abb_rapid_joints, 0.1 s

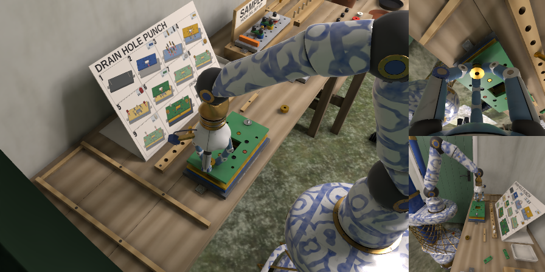R joints -33 17 -21 113 7 51 77, 448 105 69, 0 0 -100, 36 -93 1, 21, tips 0 -18 146, 16 10 146, -17 8 146. Torso joints 439. Base. Camera 166 562 768, 37 -56 -75, -82 -57 2
MoveAbsJ [-33.1,17.2,-20.7,113.3,7.4,50.7,77.3], vmax, fine, tool0;
g_MoveTo 20.6;
Set_thumb [0.0,-18.0,145.9];
Set_index [15.8,9.6,146.0];
Set_middle [-16.5,8.0,146.2];
Set_torso [438.7];
Set_base [0.0,0.0,0.0];

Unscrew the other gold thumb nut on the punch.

MoveAbsJ [-28.5,16.7,-15.3,113.3,5.4,50.5,50.6], vmax, fine, tool0;
g_MoveTo 6.1;
Set_thumb [0.0,-4.1,139.1];
Set_index [-3.2,-1.9,133.9];
Set_middle [4.3,-1.0,134.5];
Set_base [0.1,0.1,0.0];
